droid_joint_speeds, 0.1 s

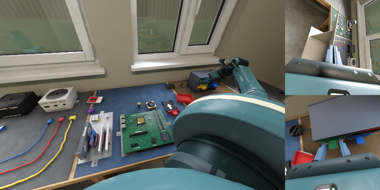R joints -41 63 76 64 -107 75 -26, 233 -820 113, 52 -28 -81, -48 -87 -1, 40. L joints 72 131 -27 111 -70 80 56, 244 545 437, 71 27 -65, 66 -56 50, 2. Torso joints 324. Base. Head -42 38. Camera 93 -57 464, 59 -52 -62, -67 -75 0

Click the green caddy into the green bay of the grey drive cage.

[-0.11, -0.19, 0.26, 0.31, -0.07, 0.16, 0.06, 0.64, 0.03, 0.01, -0.02, -0.01, 0.01, 0.00, -0.02, 1.00, 0.000, 0.000, 0.000, 0.00, 0.00, 0.00]
